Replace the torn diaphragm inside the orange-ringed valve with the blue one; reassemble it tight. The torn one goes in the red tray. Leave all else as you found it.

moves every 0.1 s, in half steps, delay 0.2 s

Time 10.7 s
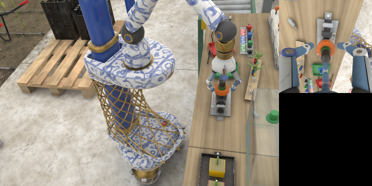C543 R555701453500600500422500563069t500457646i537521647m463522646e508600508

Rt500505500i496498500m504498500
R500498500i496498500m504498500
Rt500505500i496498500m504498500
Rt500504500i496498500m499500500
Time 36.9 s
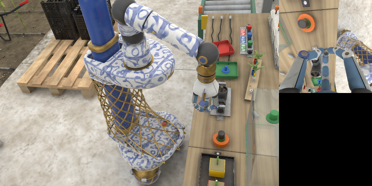C543 R533703424500600500433500574012t500488646i513508646m487508646e470613468

R499548501t500507497i491495496m509495496
R500532503t500502499i497498499m503498499
R501522501t500499500i501500500m499500500
R500510500t500499500i501501500m499501500
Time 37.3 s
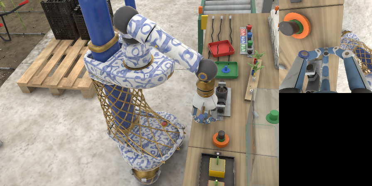C543 R533716424500600500433500574013t500487646i513508646m486508646e471618464

Rt500498500i502501500m499501500
Rt500498500m498501500
Rt500493500i505503500m495503500
Rt500493500m495503500
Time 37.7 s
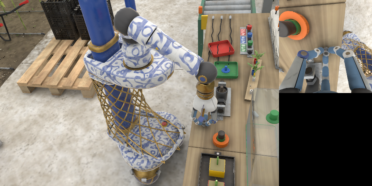C543 R533717424500600500433500574017t500485647i515509647m485509646e471618464

Rt500494500i503502500m497502500
hold
Ri501500500
R500496500t500501500i500499500
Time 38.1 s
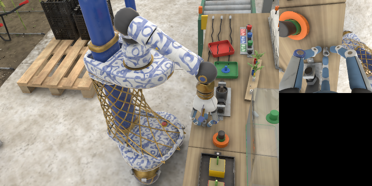C543 R533717424500600500433500574028t500478647i519511647m481511646e471618464

R500482500i499499500m501499500
R500462500
R500440500
R501426504
R508416511500498500500
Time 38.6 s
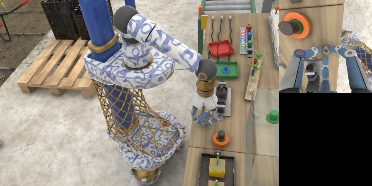C543 R533711424500600500433500574026t500479647i519510647m481511646e470615466

R515416521501496499500
R533440546503490500500
R550472566501484501500
R560492576501482501500
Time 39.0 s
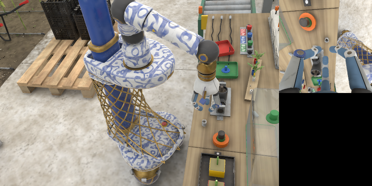C543 R535693427501600500431501573026t500479647i518510646m482510646e471608473

R558500577500482500500
R554504573500482500500
R550504566500484500500
R536502549501488499500
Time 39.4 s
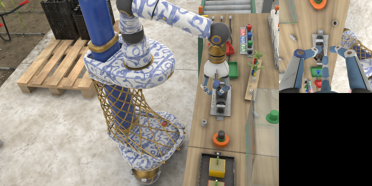C543 R548692444500600500422500562026t500479647i518510646m482510646e478606476

R524500530501494499500e510506499
R511500514
R504500504500498500500
hold
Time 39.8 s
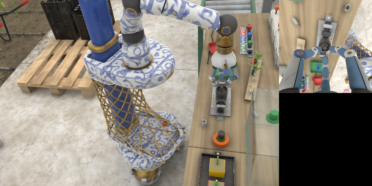C543 R555692453500600500418500557026t500479647i518510646m482510646e481606477

hold
R499514499
R499526499
R500530500
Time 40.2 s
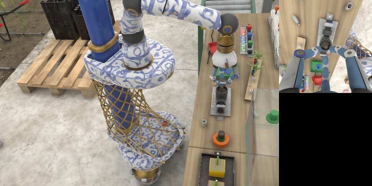C543 R556692454500600500417500556026t500479647i518510646m482510646e481607476

R500530500t500503500i498499500m502499500
R499524499t500505500i496498500m504498500
R497516500t500505500i496498500
R499508501t500505500i496498500m504498500
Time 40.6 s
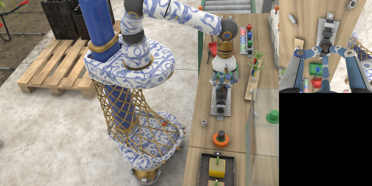C543 R555699454500600500417500556024t500480647i518510647m482510646e482609474

Rt500505500i496498500m504498500
R500500500t500505500i496498500m504498500
Rt500505500i496497500m504498500
Rt500505500i496497500m504497500
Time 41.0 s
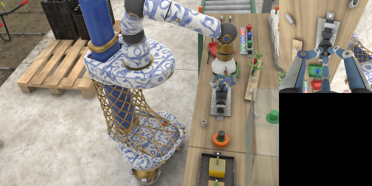C543 R555701454500600500417500556013t500487647i513508647m487508647e482609474

Rt500501500i499499500m501499500
Rt500505497i494497496m506497496
Rt500509495i489494493m511494493
Rt500512493i486492491m514492491
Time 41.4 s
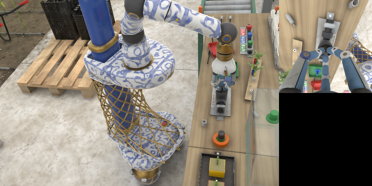C543 R555701454500600500417500556009t500489648i511506647m489507647e482609474

hold
R500496500
R500482500
R500466503t500510495
